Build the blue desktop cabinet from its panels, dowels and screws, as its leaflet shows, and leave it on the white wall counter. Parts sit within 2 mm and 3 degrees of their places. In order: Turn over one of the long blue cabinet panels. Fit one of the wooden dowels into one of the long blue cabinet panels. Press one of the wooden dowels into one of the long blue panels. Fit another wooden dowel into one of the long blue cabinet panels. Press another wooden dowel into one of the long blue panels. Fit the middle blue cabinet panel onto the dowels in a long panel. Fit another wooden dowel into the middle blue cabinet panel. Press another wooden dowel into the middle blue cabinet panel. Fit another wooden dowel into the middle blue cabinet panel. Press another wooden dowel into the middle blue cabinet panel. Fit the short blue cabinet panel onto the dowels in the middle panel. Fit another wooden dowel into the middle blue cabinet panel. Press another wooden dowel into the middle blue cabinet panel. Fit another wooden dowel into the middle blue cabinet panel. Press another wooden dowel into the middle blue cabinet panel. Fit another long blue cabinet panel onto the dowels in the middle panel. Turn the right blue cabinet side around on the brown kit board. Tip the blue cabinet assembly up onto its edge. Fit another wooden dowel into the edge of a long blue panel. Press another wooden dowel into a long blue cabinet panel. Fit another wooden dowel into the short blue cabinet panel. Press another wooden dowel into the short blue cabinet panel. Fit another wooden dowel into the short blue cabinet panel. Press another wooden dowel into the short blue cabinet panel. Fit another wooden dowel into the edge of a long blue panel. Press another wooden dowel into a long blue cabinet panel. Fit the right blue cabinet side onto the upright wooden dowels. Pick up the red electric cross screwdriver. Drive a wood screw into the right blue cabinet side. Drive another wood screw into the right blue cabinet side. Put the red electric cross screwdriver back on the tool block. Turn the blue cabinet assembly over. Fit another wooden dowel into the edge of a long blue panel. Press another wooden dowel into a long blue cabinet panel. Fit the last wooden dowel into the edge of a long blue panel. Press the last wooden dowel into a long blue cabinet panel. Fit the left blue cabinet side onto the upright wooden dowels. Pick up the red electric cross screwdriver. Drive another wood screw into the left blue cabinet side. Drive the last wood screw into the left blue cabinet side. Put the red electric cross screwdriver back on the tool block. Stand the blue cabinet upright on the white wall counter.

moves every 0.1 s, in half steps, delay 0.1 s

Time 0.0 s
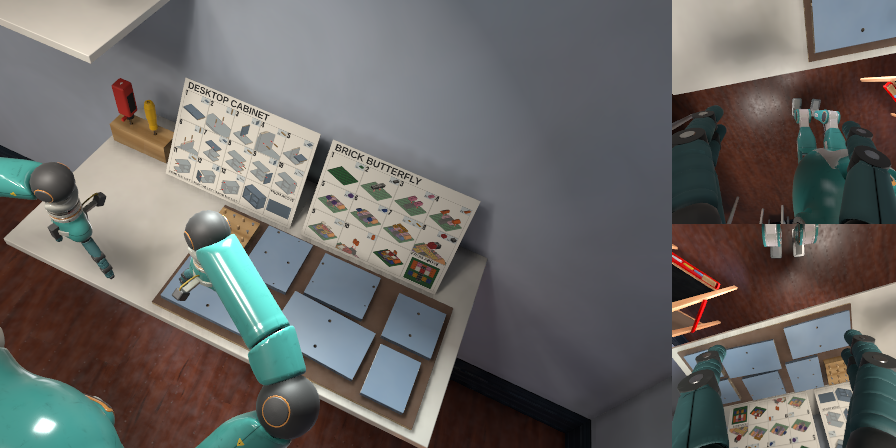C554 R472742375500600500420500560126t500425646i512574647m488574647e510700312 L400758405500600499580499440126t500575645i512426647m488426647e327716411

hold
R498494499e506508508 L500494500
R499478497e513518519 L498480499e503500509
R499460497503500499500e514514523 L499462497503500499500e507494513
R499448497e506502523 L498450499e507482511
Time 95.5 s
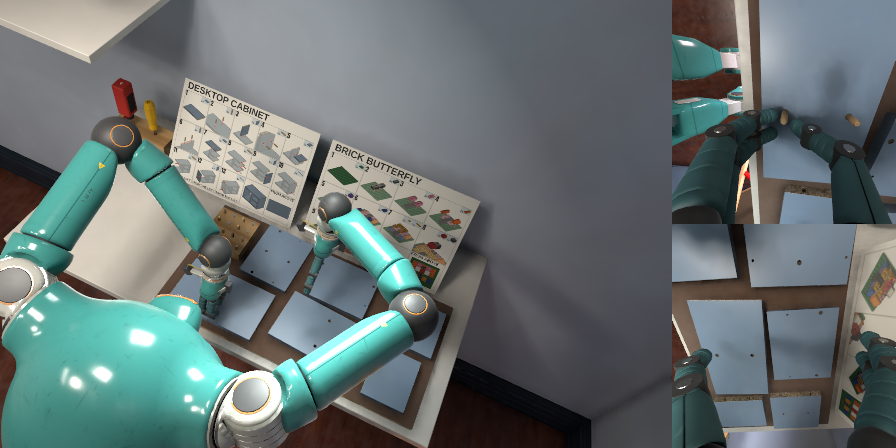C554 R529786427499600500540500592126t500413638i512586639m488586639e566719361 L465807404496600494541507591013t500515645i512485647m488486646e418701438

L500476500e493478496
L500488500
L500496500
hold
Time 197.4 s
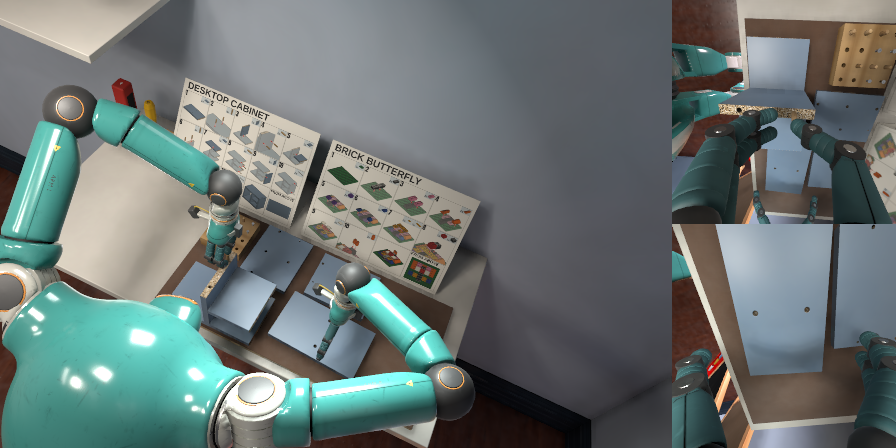C554 R541797390499600500546500589126t500413638i512586639m488586639e579721328 L471770418497600496541505591014t500516645i512485647m488485647e405679430

L500510500
L500514500
L500516500
L500520500t500501501
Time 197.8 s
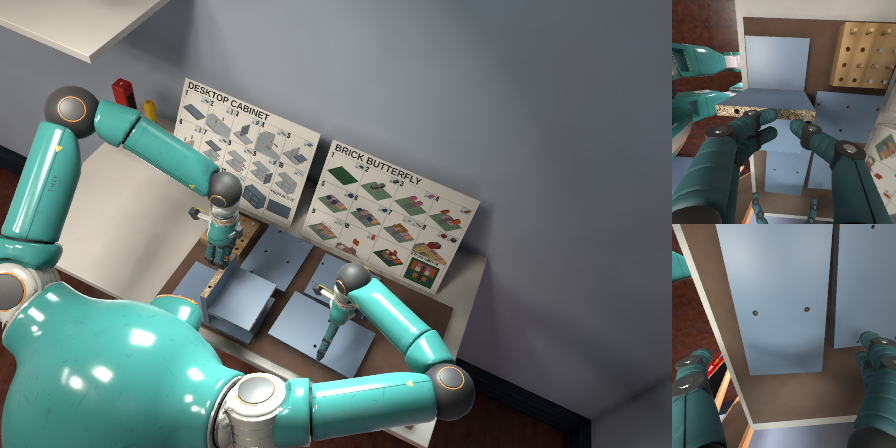C554 R540797390499600500546500589126t500413638i512586639m488586639e579721328 L471771418497600496541505591013t500515644i512485647m488485647e406679431

L500522500
L499524497t500502502
L499526497t500504503
L497530497
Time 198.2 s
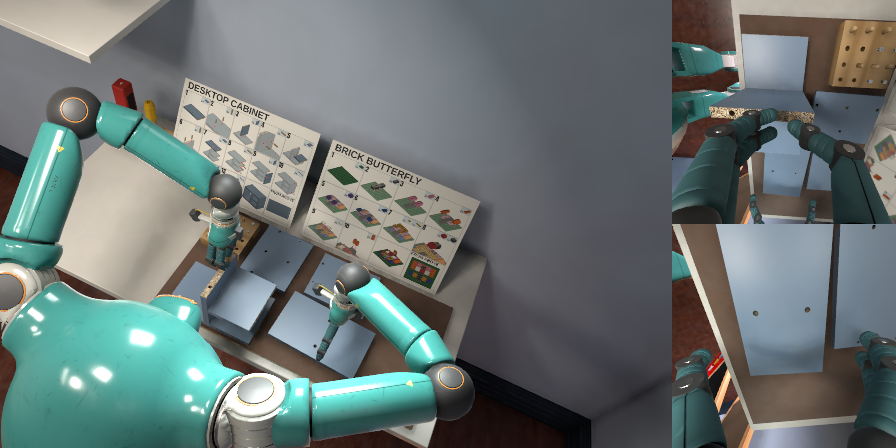C554 R540797390499600500546500589126t500413638i512586639m488586639e579721328 L471773419498600497540504591010t500512643i512485647m488485647e406680431

L497532495t500506504
L497536495t500508505
L495538494t500509505
L496540492t500511506
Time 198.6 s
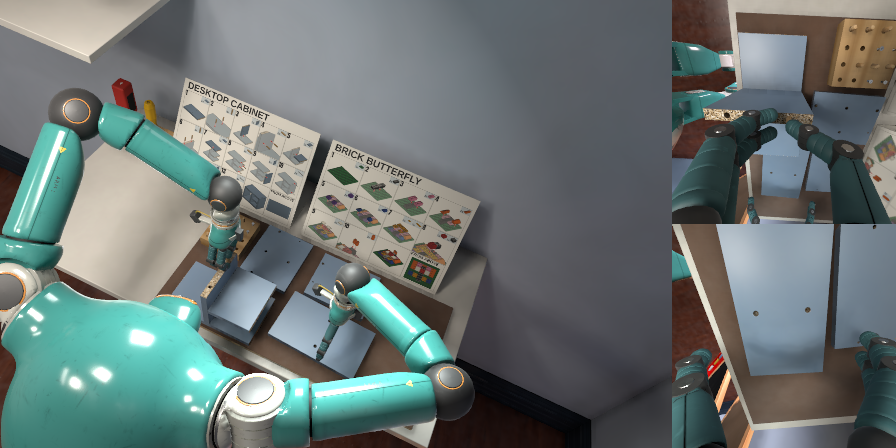C554 R540797390499600500546500589126t500413638i512586639m488586639e579721328 L471775419499600497540503591008t500510642i512485647m488485647e407681431

L496538492t500512507
Lt500514507
Lt500515508
Lt500517508
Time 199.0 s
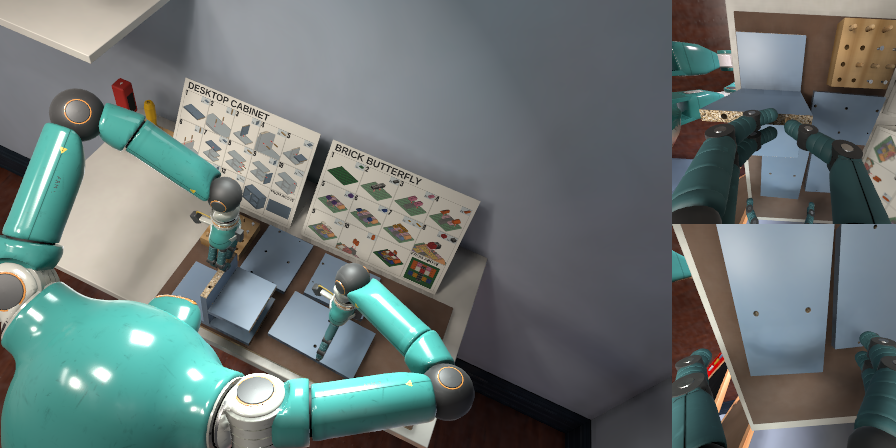C554 R540797390499600500546500589126t500413638i512586639m488586639e579721328 L471776419499600498540503591007t500509642i512485647m488485647e407681432

Lt500519508
Lt500520508
Lt500521508
R501498503 Lt500521508
L495536494t500522508
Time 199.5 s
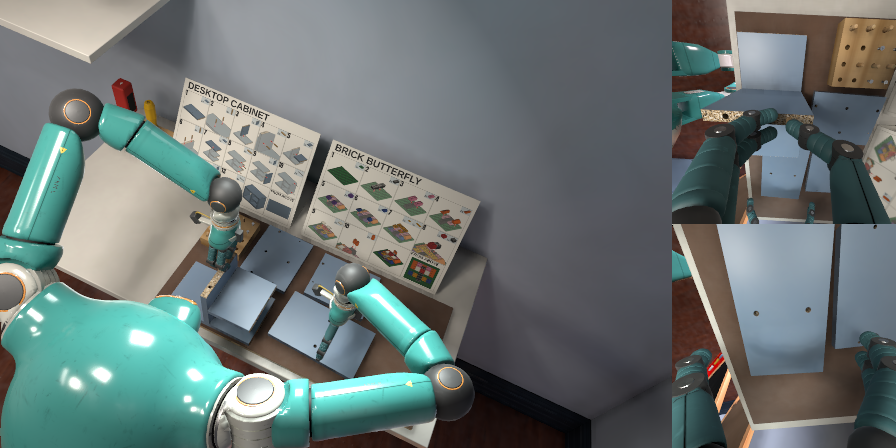C554 R540797390499600500546500589126t500413638i512586639m488586639e579721328 L471776419499600498540503591009t500511643i512485647m488485647e407681432

L495540494
Lt500522507
L497536495t500523507
L497502501
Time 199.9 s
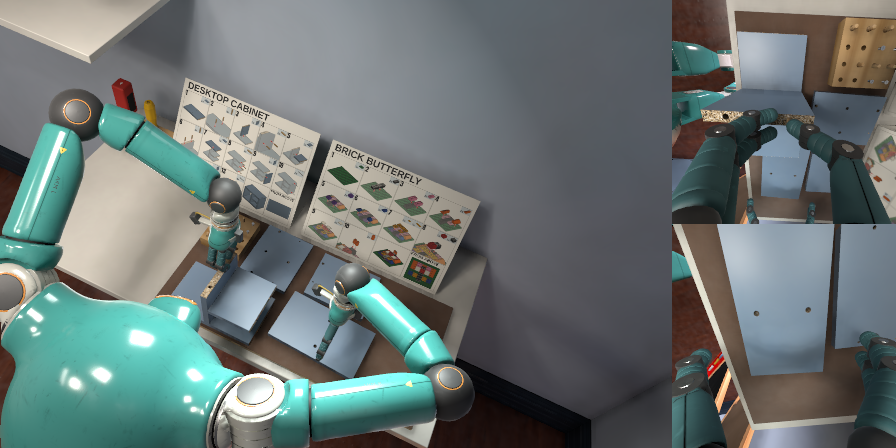C554 R540797390499600500546500589126t500413638i512586639m488586639e579721328 L471776419499600498540502591010t500511644i512485647m488485647e407681432

L501460511497500503500
L503440545500500500500t500506502
L501456578t500488497
L498486600501500498500t500484496i500501500e481516513
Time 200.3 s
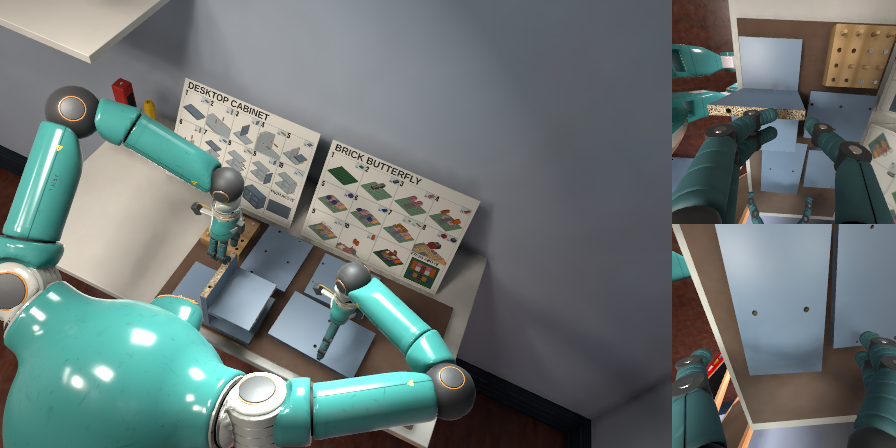C554 R541797390499600501546500589126t500413638i512586639m488586639e579721328 L472769423498600497541503591031t500533651i512485647m488485647e404680431

L500500609t500487496
L498524600503500499500t500493497
L499552585
L501578565504498499500
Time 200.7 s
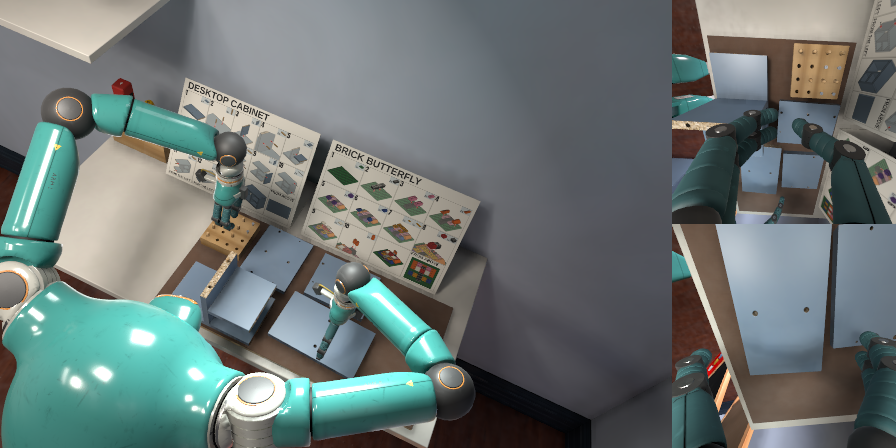C554 R540797390499600501546500589126t500413638i512586639m488586639e579720328 L471768445499600498541502591015t500517646i512486647m488485647e402685435

L502596547
L500598534
L500590527
L501574517
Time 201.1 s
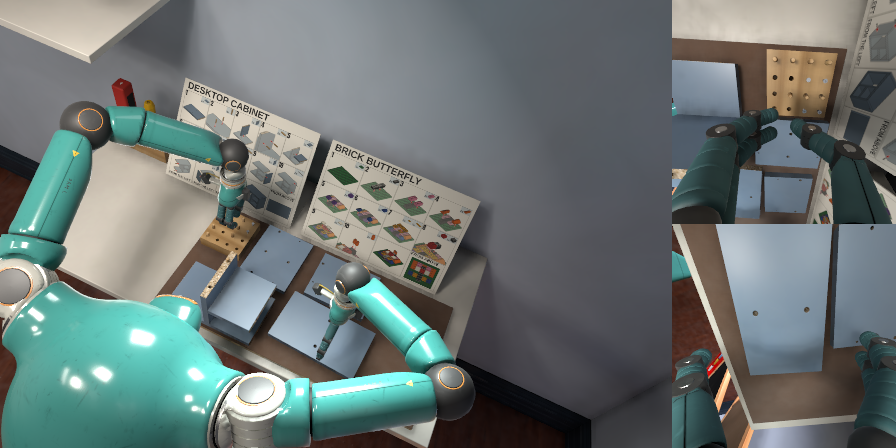C554 R540797390499600501546500589126t500413638i512586639m488586639e579721328 L471787457499600500540501592013t500516645i512486647m488485647e406697440

L500558508
L499538502
L500524500
L500514500501500498500e506500500
